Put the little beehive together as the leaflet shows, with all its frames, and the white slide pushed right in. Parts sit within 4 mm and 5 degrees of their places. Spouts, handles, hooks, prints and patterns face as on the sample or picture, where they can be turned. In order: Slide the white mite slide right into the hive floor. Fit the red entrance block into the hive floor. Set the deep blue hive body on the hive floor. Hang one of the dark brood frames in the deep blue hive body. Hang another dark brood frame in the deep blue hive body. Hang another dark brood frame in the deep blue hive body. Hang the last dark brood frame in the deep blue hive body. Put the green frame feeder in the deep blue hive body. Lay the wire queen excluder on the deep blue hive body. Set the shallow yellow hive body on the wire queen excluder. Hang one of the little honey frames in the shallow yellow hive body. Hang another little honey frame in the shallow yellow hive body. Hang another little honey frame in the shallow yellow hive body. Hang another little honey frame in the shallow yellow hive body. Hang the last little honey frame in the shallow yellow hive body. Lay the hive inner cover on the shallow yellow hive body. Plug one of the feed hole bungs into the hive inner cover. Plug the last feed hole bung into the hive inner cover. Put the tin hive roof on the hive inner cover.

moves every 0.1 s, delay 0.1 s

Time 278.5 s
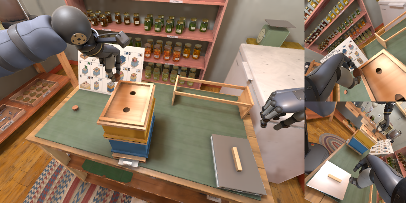C546 R589586309500600500402500519009t515530625i515565625m506543574r490540566l479539560e636576244 L470574352500600500481500402015t515474624i515432625m506456563r490457556l478458551e395543292

L526519488
L515513493499499500500
L505505497
hold
hold
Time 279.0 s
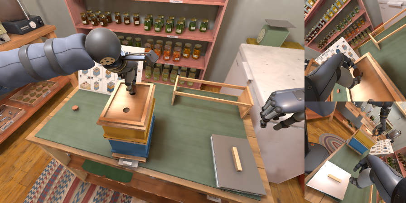C546 R589587309500600500402500519009t515530625i515565625m506543574r490540566l479539560e636577243 L482582346499600500485499401015t515474624i515432625m506456563r490457556l478458551e402545297

L500500500
L500502500
L500506499
L500509499
L500509499
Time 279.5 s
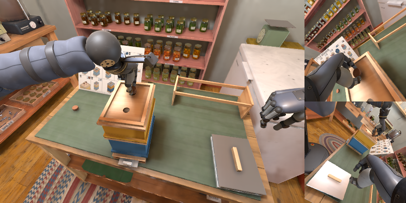C546 R589587309500600500402500519009t515530625i515565625m506543574r490540566l479539560e636577244 L482584346499600499485499401015t515474624i515432625m506456563r490457556l478458551e402546297

L499508500
L499509500500500500500
L499509500
hold
hold
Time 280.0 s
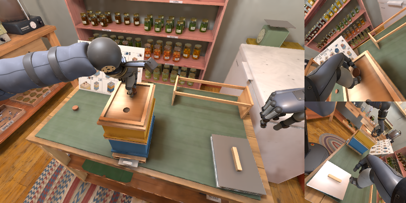C546 R589587309500600500402500519009t515530625i515565625m506543574r490540566l479539560e636577244 L482586347500600500485500401014t515473624i515432625m506456563r490457556l478458551e401547297

L500503500t500493499i501507499
L500500500t500500501i500501500
L499499500t500502500i500499500
Lt500502500i500497500
Li500498500
hold
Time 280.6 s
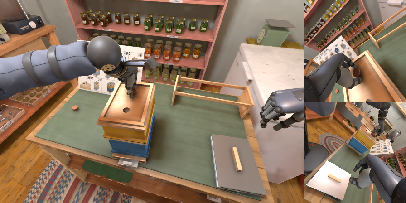C546 R589587309500600500402500519009t515530625i515565625m506543574r490540566l479539560e636577243 L482586346500600500485500401018t515476624i515430625m506456563r490457556l478458551e401547297

Lt500501500m500501503r500501502l500501502
Lt500502500i500499500m500500506r500501504l500501503
Lm500500506r500503505l501503504
Lm500500503r500501506l501501505
Lm500500502
